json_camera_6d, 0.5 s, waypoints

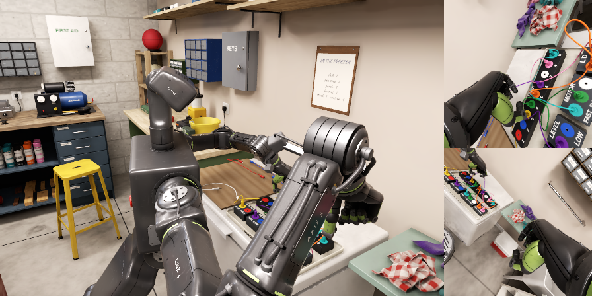R 210 150 518, -1 94 35, 71 -24 66, 12, tips 18 28 107, 17 66 108, 6 44 74, -10 40 66, -21 39 60. L 240 172 1082, 0 87 50, -100 -2 3, 11, tips 18 -29 107, 18 -66 108, 6 -44 74, -10 -40 66, -21 -39 60. Base. Camera 686, 0 -94 -34
{"right": {"position": [0.210, 0.150, 0.518], "rotation": [-0.703, -0.250, 0.665, 0.711, -0.240, 0.661], "gripper": 0.012, "thumb": [0.018, 0.028, 0.107], "index": [0.017, 0.066, 0.108], "middle": [0.006, 0.044, 0.074], "ring": [-0.010, 0.040, 0.066], "little": [-0.021, 0.039, 0.060]}, "left": {"position": [0.240, 0.172, 1.082], "rotation": [-0.034, 0.496, -0.868, -0.999, -0.020, 0.027], "gripper": 0.011, "thumb": [0.018, -0.029, 0.107], "index": [0.018, -0.066, 0.108], "middle": [0.006, -0.044, 0.074], "ring": [-0.010, -0.040, 0.066], "little": [-0.021, -0.039, 0.060]}, "base": [0.000, 0.000, 0.000]}

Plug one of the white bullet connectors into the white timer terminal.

{"right": {"position": [0.209, 0.150, 0.517], "rotation": [-0.703, -0.250, 0.665, 0.711, -0.239, 0.662], "gripper": 0.012, "thumb": [0.017, 0.028, 0.107], "index": [0.018, 0.066, 0.108], "middle": [0.006, 0.043, 0.074], "ring": [-0.010, 0.040, 0.065], "little": [-0.021, 0.039, 0.060]}, "left": {"position": [0.126, 0.125, 1.229], "rotation": [0.059, 0.137, -0.989, -0.998, 0.011, -0.058], "gripper": 0.011, "thumb": [0.018, -0.028, 0.107], "index": [0.018, -0.066, 0.108], "middle": [0.006, -0.044, 0.074], "ring": [-0.010, -0.040, 0.065], "little": [-0.021, -0.039, 0.060]}, "base": [0.000, 0.000, -0.001]}
